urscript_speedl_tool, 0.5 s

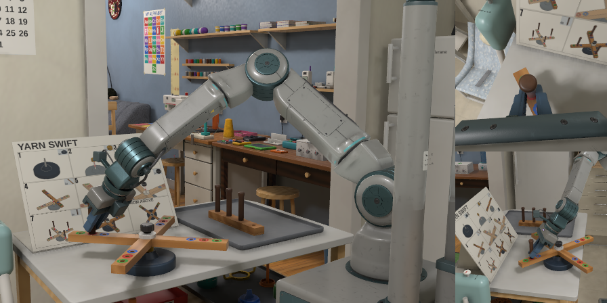R -316 375 1274, -52 78 34, 55 0 84, 15. Camera 1310, 0 15 99, 100 -1 0

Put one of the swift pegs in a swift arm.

speedl(in_tool([-0.001, 0.000, 0.001, -0.01, 0.01, -0.01]), a=5)
rq_move(163)
